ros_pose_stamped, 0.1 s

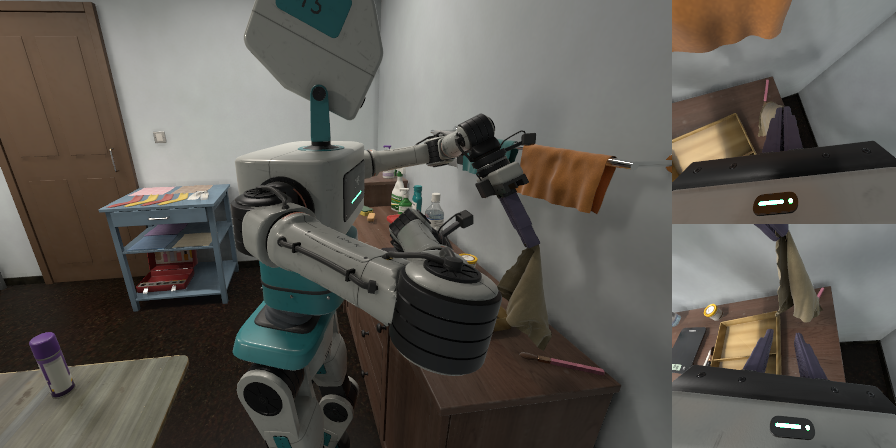R 414 16 200, 55 48 -68, 31 -88 -37, 40. L 515 41 315, 50 -22 -84, 13 -94 32, 2. Base. Camera 291 -664 588, -26 90 -35, 96 27 -2
right_pose: {position: {x: 0.4136, y: 0.0160, z: 0.1996}, orientation: {x: -0.914, y: -0.086, z: -0.323, w: 0.232}}
right_gripper: {position: 0.0399}
left_pose: {position: {x: 0.5153, y: 0.0415, z: 0.3148}, orientation: {x: 0.953, y: 0.107, z: 0.245, w: 0.142}}
left_gripper: {position: 0.0018}
base: {forward: 0.0000, left: 0.0000, turn_left: 0.000}

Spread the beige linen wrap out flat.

right_pose: {position: {x: 0.4150, y: 0.0310, z: 0.2006}, orientation: {x: -0.910, y: -0.125, z: -0.342, w: 0.200}}
left_pose: {position: {x: 0.5155, y: 0.0417, z: 0.3151}, orientation: {x: 0.953, y: 0.107, z: 0.245, w: 0.142}}
left_gripper: {position: 0.0008}
